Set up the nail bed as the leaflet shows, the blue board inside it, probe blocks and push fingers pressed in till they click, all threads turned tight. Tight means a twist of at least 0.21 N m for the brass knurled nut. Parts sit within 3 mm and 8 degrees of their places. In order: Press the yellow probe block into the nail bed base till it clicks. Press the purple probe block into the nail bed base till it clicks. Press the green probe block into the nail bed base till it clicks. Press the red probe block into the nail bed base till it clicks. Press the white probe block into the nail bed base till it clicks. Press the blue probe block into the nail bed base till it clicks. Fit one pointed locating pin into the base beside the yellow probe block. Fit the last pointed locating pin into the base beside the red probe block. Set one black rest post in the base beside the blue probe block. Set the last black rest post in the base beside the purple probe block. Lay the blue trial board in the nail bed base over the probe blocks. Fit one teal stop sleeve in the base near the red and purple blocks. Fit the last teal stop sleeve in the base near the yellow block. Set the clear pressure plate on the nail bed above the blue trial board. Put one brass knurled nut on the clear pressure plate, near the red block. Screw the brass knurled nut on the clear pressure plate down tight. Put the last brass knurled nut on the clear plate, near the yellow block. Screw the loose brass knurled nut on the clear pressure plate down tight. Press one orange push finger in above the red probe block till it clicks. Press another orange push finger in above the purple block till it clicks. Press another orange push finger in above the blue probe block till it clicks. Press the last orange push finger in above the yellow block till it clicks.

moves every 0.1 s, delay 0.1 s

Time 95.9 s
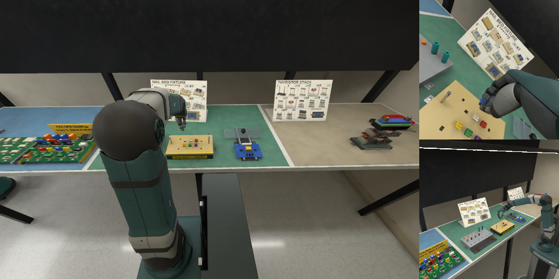C543 R459617406500600500498500600009t515534624i521557626m504558625e466533295 E408543

R501528500
R501534500
R501534500
R501530500
R501522500
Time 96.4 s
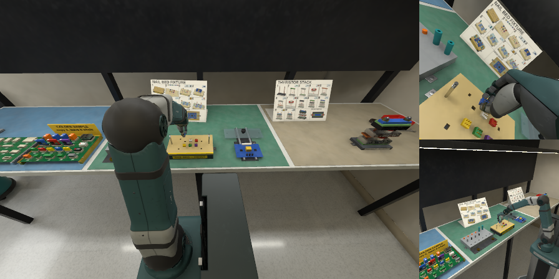C543 R460631406500600500498500600009t515534624i521557626m504558625e466535301 E408543

R501515500
R500507500
hold
hold
hold
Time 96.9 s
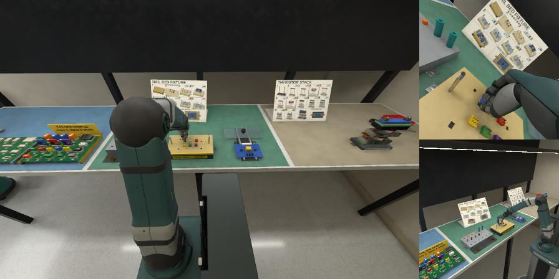C543 R460638407500600500498500600009t515534624i521557626m504558625e466536305 E408543

hold
R501500500500503502500
R502501501500506504500
hold
hold
R500501500
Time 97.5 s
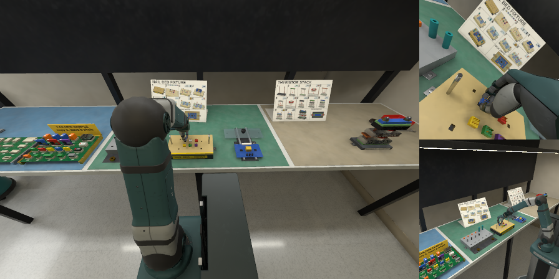C543 R460638407497600500503500600009t515534624i521557626m504558625e466536305 E408543

R500503499
R500504500
R500503500
R500503500
R500503500
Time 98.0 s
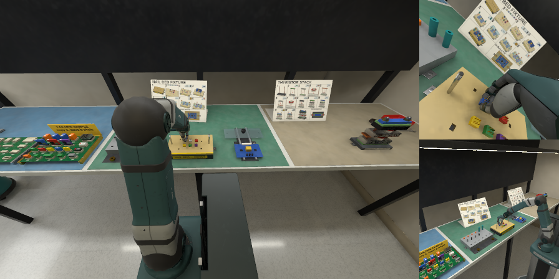C543 R460640407497600500503500600009t515534624i521557626m504558625e466536306 E408543

hold
hold
hold
hold
hold
R500505500
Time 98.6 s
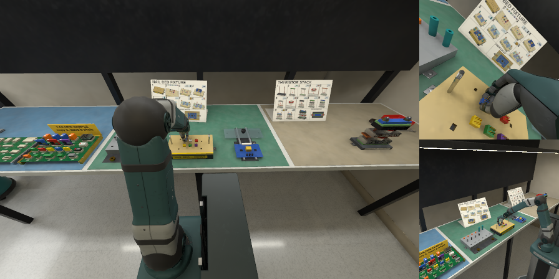C543 R460640407497600500503500600009t515534624i521557626m504558625e466537306 E408543

R499509500
R499510500
R499512500
hold
hold
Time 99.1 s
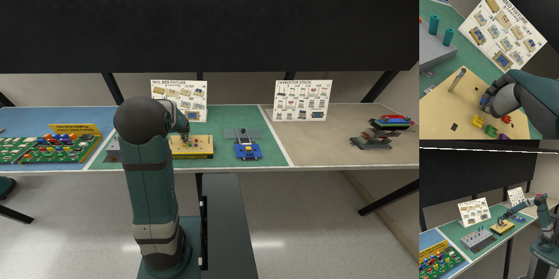C543 R460642407496600501503499600008t515534624i521556625m504558624e466537308 E408543

R499507500
R499505500
R499503500
R499501500
R499501500
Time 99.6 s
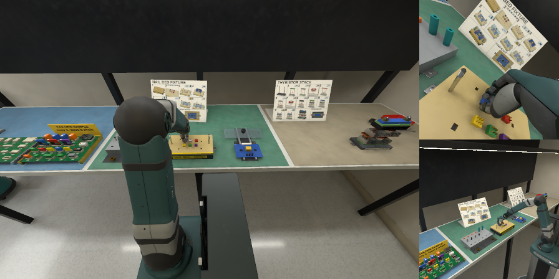C543 R460642407496600501503499600008t515534624i521556625m504558624e466537307 E408543

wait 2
Rt501511497i500492497m500497499
Rt500499500i500499500m500499500
Rt500498500i500502500m500502500
Rt500496500i499504500m500504500
Rt501494500i500510500m500508500
Ri500509499
Rt501498500i500505499
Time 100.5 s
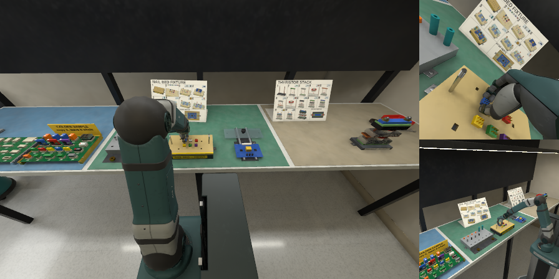C543 R460642407496600500503500600018t514529624i521561626m504562625e466537307 E408543

Ri500501500
R500493500t500501500
R500482500
R494470500500499500500
R484460501500496500500
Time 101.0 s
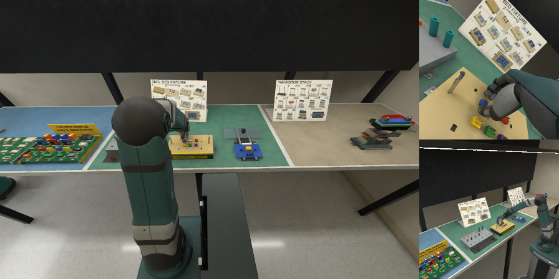C543 R460639407496600500503500600025t515527624i521566625m504566625e466536305 E408543

R469459503500493500500
R456466504500490500500
R447476504500488499500
R442484504499487499500
R439490504500488500500
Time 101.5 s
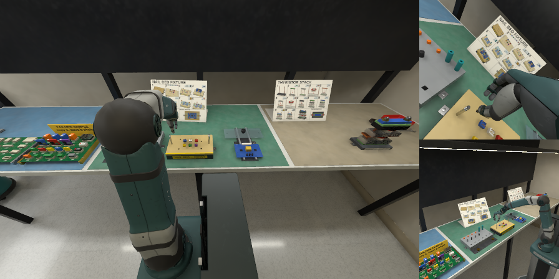C543 R443621408497600500490500599024t515527624i521566625m504566625e463534299 E408543

R438493505500488500500
R438496505500488500500
R437498504500488500500
R437501504501488500500
R437504503501489500500
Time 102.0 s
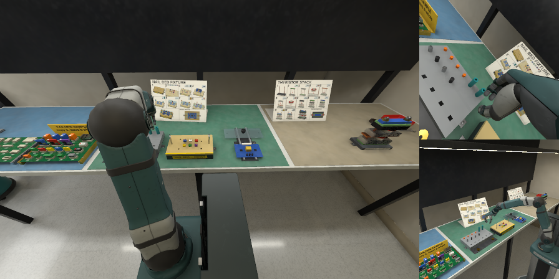C543 R413618411499600499468501595024t515527624i521566625m504566625e454537306 E408543

R438508504501490500500
R440514504501490500500
R446523503501491500500
R454534502500493500500
R467541501500495500500
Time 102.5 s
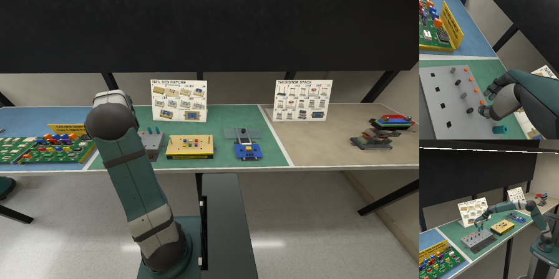C543 R384623413500600500451500587024t515527624i521566625m504566625e442546316 E408543

R482542501
R494536500
R499526499
R500515499
R500507499
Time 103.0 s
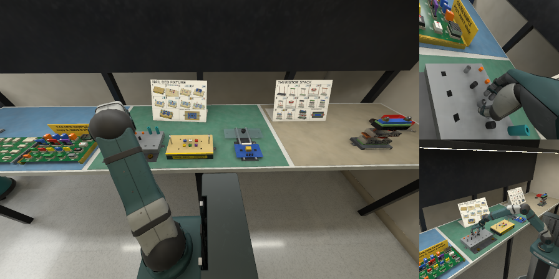C543 R375641414500600500447500585024t515527624i521566625m504566625e435553323 E408543

hold
hold
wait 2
Rt500505500i500495500m500496500
hold
Ri500494500m500496500
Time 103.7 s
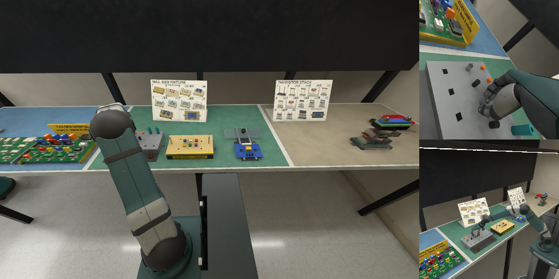C543 R375643414500600500448500585020t515530624i521564626m504564625e435554323 E408543

Rt500504500i500494500m500496500
Rt500504500i500494500m500496500
Rt500504500i500494500m500495500
Rt500499500i500499499m500495500
Rm500495500
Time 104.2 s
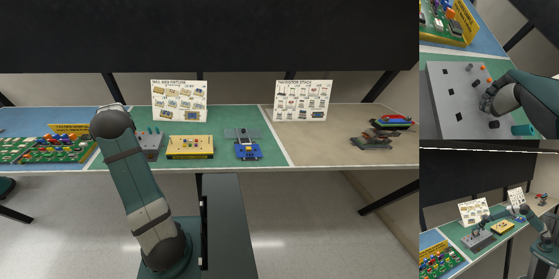C543 R375643414500600500448500585009t515534625i521557626m504558625e435554323 E408543

Ri500500499m500495500
Rm500495500
Rt500505499i500498500m501500500
Rt500508498i500497499m501501499
R500494500t500507498
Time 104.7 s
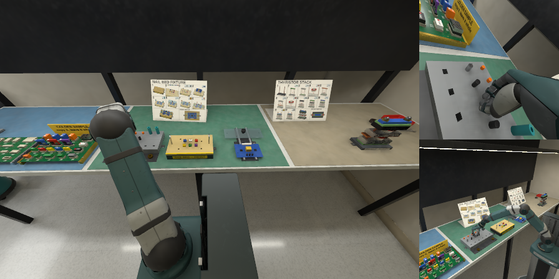C543 R375643414500600500448500585008t515533624i521557625m504554626e435554323 E408543

R500484500m500498499
R504471499
R512460496500501500500t500504499i499496499m500497499
R523456493500503500500
R535460490500505500500
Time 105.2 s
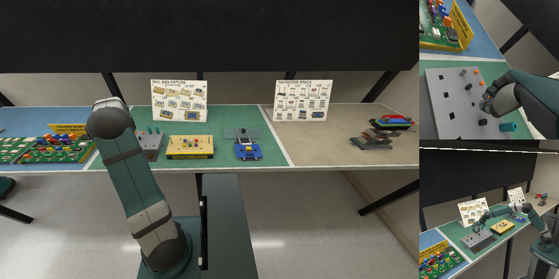C543 R378630413500600500448500586007t515534624i521557625m504555625e438550319 E408543

R544469487500506500500t501505499
R549478486500506500500t501506498i500496498
R552485485500507499500t501507498i500495498
R554489485499508499500
R556493485499509500500
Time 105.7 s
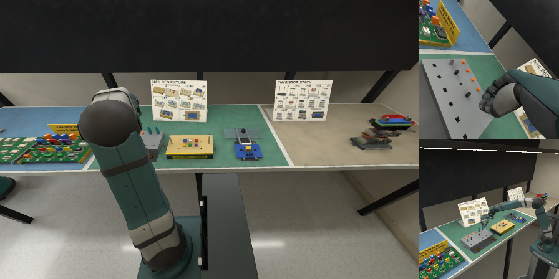C543 R401617406500600501458499591006t515534624i521557625m504554625e450538306 E408543

R557496485499509500500
R556498484500509499500
R556501485499510499500
R557505485499511499500
R557510485500511499500
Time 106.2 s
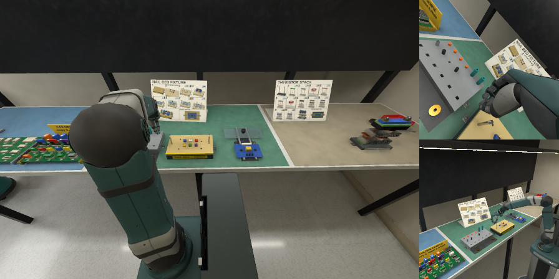C543 R428616397499600500474500597006t515534624i521557625m504554625e461532292 E408543

R553518486500510499500
R547527488500510499500
R537533491499508499500
R523535495499505499500
R512531498
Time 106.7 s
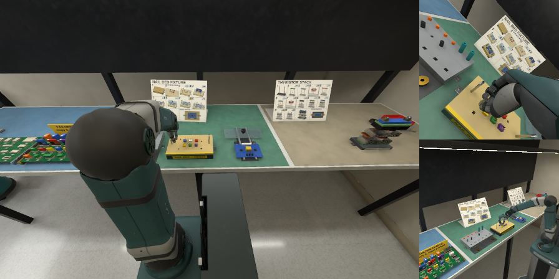C543 R450628391500600500490500600006t515534624i521557625m504554625e465531286 E408543

R506524500t500504499i500497499
R503514500
R501506500
Ri499497499
hold
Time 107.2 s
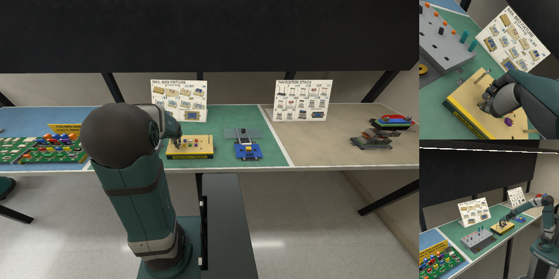C543 R452637391500600500491500600007t515534624i522557625m504554625e465532291 E408543

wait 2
R500500500
R500501500
R500502500
R500504500
R500504500
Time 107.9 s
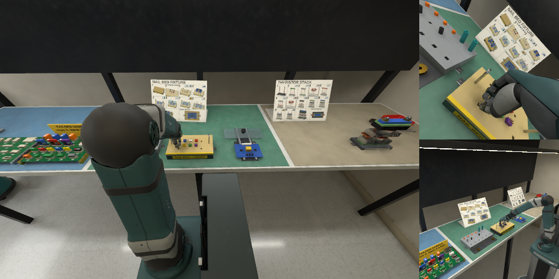C543 R452637391500600500491500600007t515534624i521557625m504554625e465532292 E408543

R500504500
R500503500
R500504500
R500504500
R500504500
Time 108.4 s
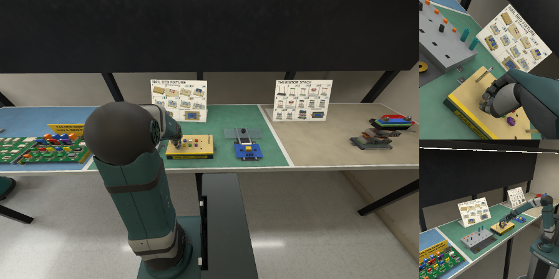C543 R452639391500600500491500600007t515534624i521557625m504554625e464532293 E408543

hold
hold
hold
hold
hold
Rt500502499i500498499m500499499
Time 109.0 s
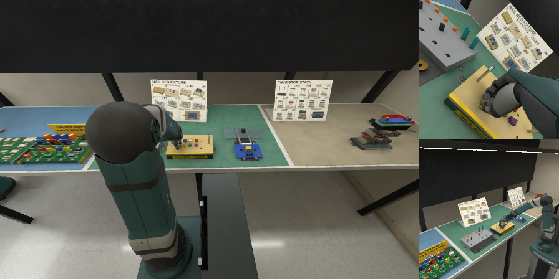C543 R452640391500600500491500600007t515534624i521557625m504554625e464532294 E408543

Rt500501500i500499500m500499500
Rt500498500i500502500m500502500
Rt500496500i500505500m500505500
Rt500492500i500508500m500510500
Rt500494500i500507500m500511500
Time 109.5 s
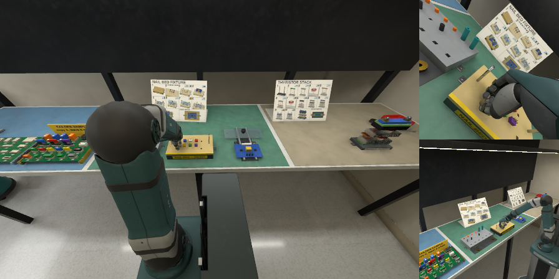C543 R452640391500600500491500600013t515531624i521561625m504558625e464532294 E408543

Rt500498500m500507500
hold
R500494500
R500483500
R498469500
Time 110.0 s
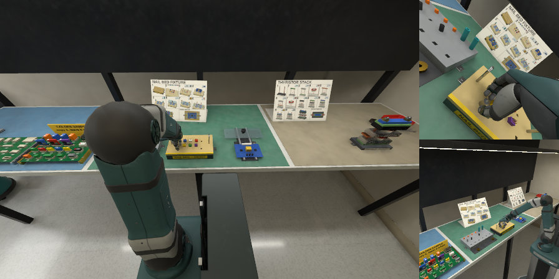C543 R452639391500600500491500600024t515527624i521566625m504567625e465532293 E408543

R493457501500499500500
R481456504500496500500
R465466508500492500500
R452480511500490500500
R445491512500488500500
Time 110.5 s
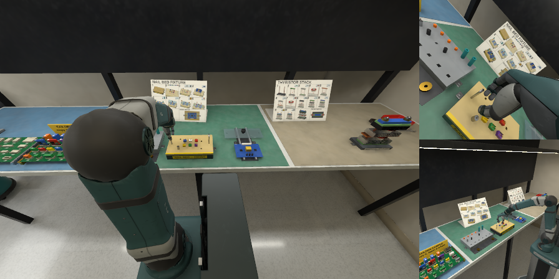C543 R443620393500600500483500599024t515527624i521566625m504567625e464531286 E408543

R442498512500488500500
R440501511500489501500
R439501512500490501500
R439501512500490501500
R440501511500490500500
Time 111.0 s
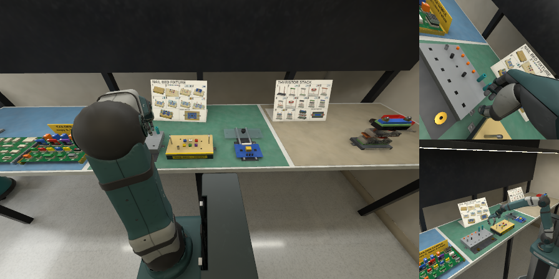C543 R414619399500600499464501593024t515527624i521566625m504567625e458533296 E408543

R440501511501490501500
R440501511501491501500
R440503511501492501500
R440505511500492501500
R441507512500492501500
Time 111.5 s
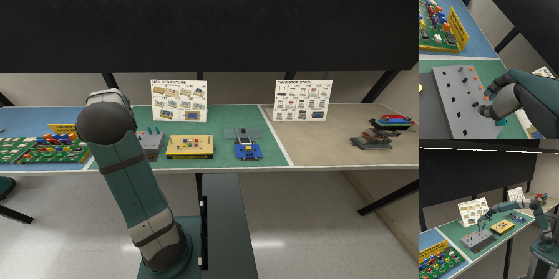C543 R385619406500600500450501586024t515527624i521566625m504567625e446540308 E408543

R442510511501493501500
R443514511501493501500
R447521510501494501500
R453530509500495501500
R466536507500497501500
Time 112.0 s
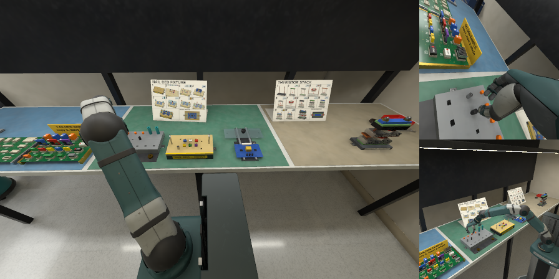C543 R357626412501600500440501580024t515527624i521566625m504567625e431554321 E408543

R481538503
R493533501501499501500
R499525500
R500515500
R500507500
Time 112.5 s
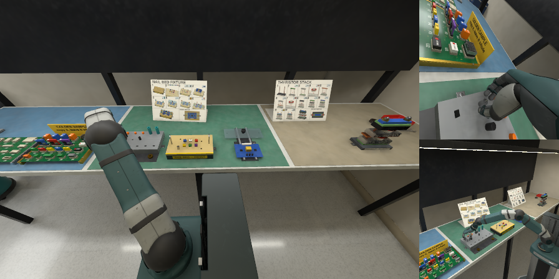C543 R350642413500600500438500578024t515527624i521566625m504567625e424564326 E408543

hold
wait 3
Rt500505500i500496500m500495500
hold
Ri500496500m500495500
Rt500504500i500496500m500495500
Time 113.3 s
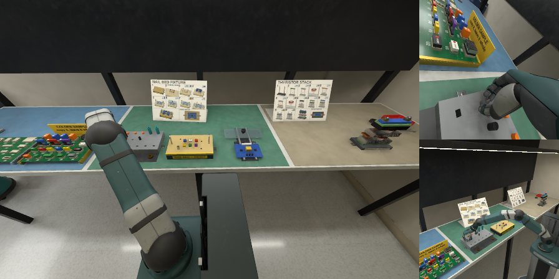C543 R350643413500600500438500578018t515531624i521564625m504563625e423565327 E408543

Ri500496500m500495500
Rt500504500i500496500m500495500
Rt500504500i500496500m500495500
Rt500499500i500499500m500499500
Rt500504499i500498499m500499499
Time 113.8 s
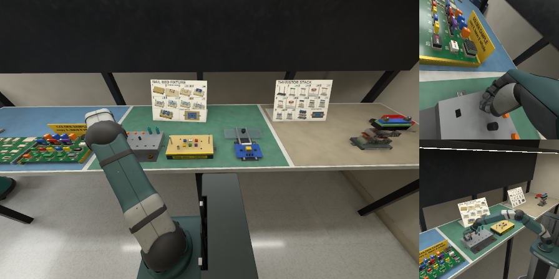C543 R350643413500600500438500578008t515535625i521558626m504556626e423565327 E408543

Rt501508497i500496498m500498498
R500494500
R500483500t500508498i499496499m500497499
R506470500500501500500t500504499i499497499
R516461499500502500500
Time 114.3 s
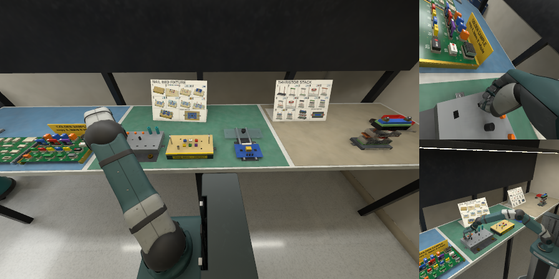C543 R350639413500600500438500578006t515536624i521558625m504556625e424564326 E408543

R529459498500504500500m501498499
R541465498500505500500t500505498
R549474498499506499500t500506498
R554482498499507499500t500507498i500496499m500497499
R557487498500508500500
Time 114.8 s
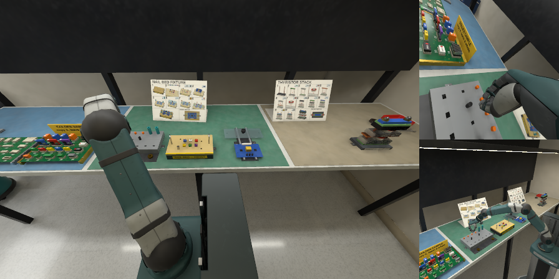C543 R368622412500600500444500583007t515536624i521558625m504556625e434551319 E408543

R558492498500508500500
R558495498499508499500
R559497498499509499500
R560498498499510500500
R559499498500510500500
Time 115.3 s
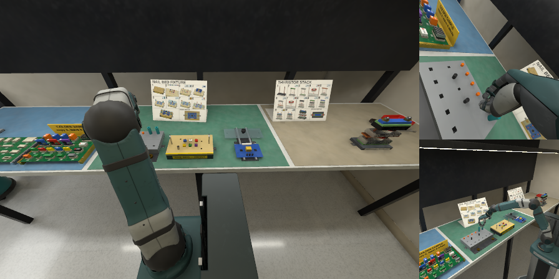C543 R397618410500600500458500591006t515536624i521558625m504556625e448541310 E408543

R559500499500510499500
R559500499500510499500
R560500499499510499500
R560500498499511499500
R560501499500511499500
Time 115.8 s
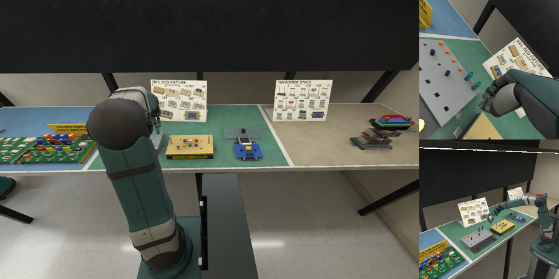C543 R426618409500600500475500597006t515536624i521558625m504556626e458536303 E408543

R560501499500512500500
R561502498500512500500
R561503498500512499500
R560506498500512499500
R560508498500512499500
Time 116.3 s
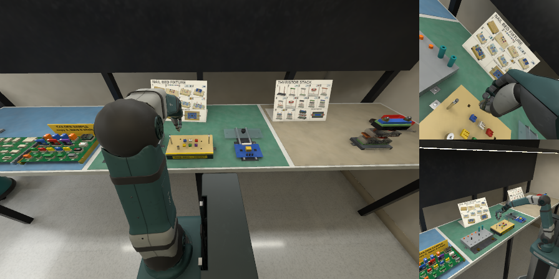C543 R456619408499600500496500600006t515536624i521558625m504556626e465534298 E408543

R559513498500512499500
R555518498500511499500
R546524499500509499500
R533528499499506499500
R520527499500504500500
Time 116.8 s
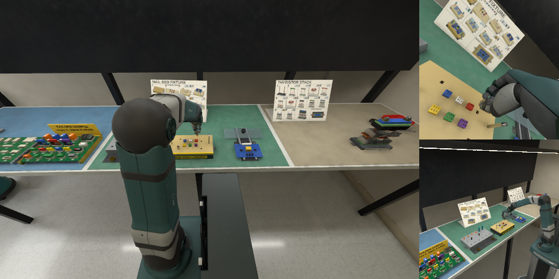C543 R481628407500600500514500599006t515536624i521558625m504556626e470534300 E408543

R509522499
R503514500
R501506500
R501502500
hold
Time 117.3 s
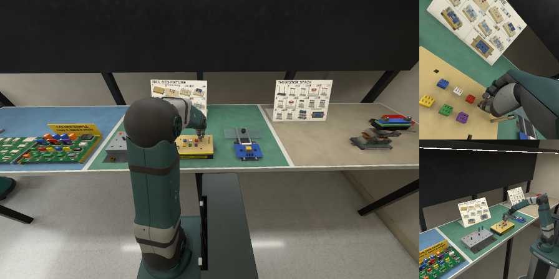C543 R485636407500600500517500599006t515536624i521558625m504556626e471536304 E408543

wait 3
R501501499
R501502499
R501503500
R500504500
R500504500
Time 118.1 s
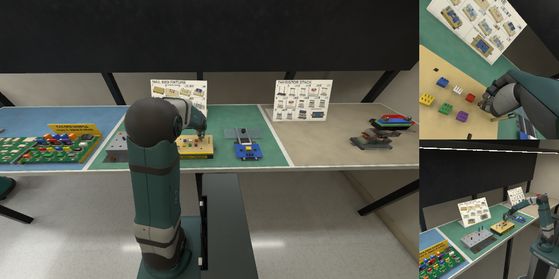C543 R485637407500600500517500599006t515536624i521558625m504556626e472536305 E408543

R500504500
R500504500
R500504500
R500504500
hold
